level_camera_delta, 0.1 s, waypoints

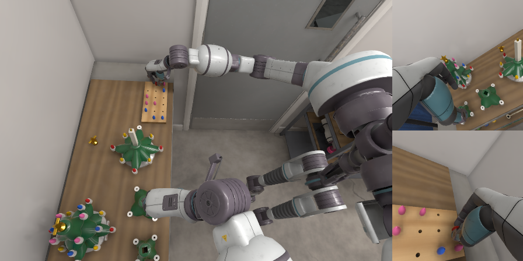R -117 941 766, 0 100 0, -88 0 47, 0, tips 21 43 153, 24 72 155, 9 54 90. L -19 659 93, 0 100 0, 100 0 3, 35, tips 22 -20 153, 22 -96 154, 8 -55 93. Base. Camera 995, 9 88 46, 99 -10 0

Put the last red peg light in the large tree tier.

R500500500500501500500t501511496i502489496m500500498 L500500500500500500501t499501500i500500500m500500500 B500500500
